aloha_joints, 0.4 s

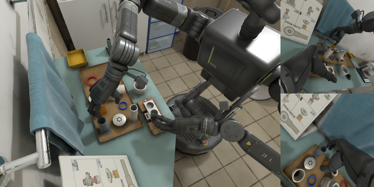R joints 132 30 -110 90 83 -62 57, 639 -104 892, -1 0 -100, 99 13 -1, 69, tips 15 5 124, 24 88 126, 6 89 126, -10 40 66, -21 39 60. L joints 82 58 -77 136 27 -31 130, 455 13 875, -1 -94 -34, -100 1 0, 96, tips 15 12 123, 21 -106 124, 4 -106 125, -13 -107 122, -28 -104 102. Torso joints 123. Base. Camera 714 182 1392, -35 -45 -82, -82 57 4
[1.431, 1.013, -1.342, 2.380, 0.472, -0.547, 2.267, 1.00, 0.015, 0.012, 0.123, 0.021, -0.106, 0.124, 0.004, -0.106, 0.125, -0.013, -0.107, 0.122, -0.028, -0.104, 0.102, 2.306, 0.522, -1.920, 1.576, 1.448, -1.077, 0.996, 0.72, 0.015, 0.005, 0.124, 0.024, 0.088, 0.126, 0.006, 0.089, 0.126, -0.010, 0.040, 0.066, -0.021, 0.039, 0.060, 0.123, 0.000, 0.000, 0.000]

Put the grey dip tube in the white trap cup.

[1.431, 1.014, -1.341, 2.382, 0.472, -0.548, 2.268, 1.00, 0.015, 0.012, 0.123, 0.021, -0.106, 0.124, 0.004, -0.106, 0.125, -0.013, -0.107, 0.122, -0.028, -0.104, 0.102, 2.245, 0.424, -1.917, 1.394, 1.462, -1.039, 0.922, 0.72, 0.015, 0.005, 0.125, 0.024, 0.089, 0.126, 0.006, 0.089, 0.126, -0.010, 0.040, 0.066, -0.021, 0.039, 0.060, 0.123, 0.000, 0.000, 0.000]
